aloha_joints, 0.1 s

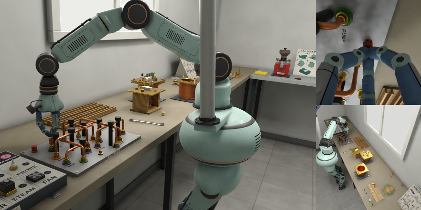R joints -47 52 71 -6 53 70, 419 457 905, 1 0 -100, 94 -33 1, 0, tips 0 -7 147, 5 3 146, -6 3 146. Torso joints 303. Base. Camera -361 1117 1306, 45 -85 -28, -88 -48 5
[-0.816, 0.901, 1.239, -0.100, 0.931, 1.214, 0.00, 0.000, -0.007, 0.147, 0.005, 0.003, 0.146, -0.006, 0.003, 0.146, 0.303, 0.000, 0.000, 0.000]

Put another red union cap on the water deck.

[-0.816, 0.896, 1.243, -0.099, 0.932, 1.213, 0.04, 0.000, 0.007, 0.139, -0.011, -0.006, 0.135, 0.011, -0.006, 0.134, 0.303, 0.000, 0.000, 0.000]
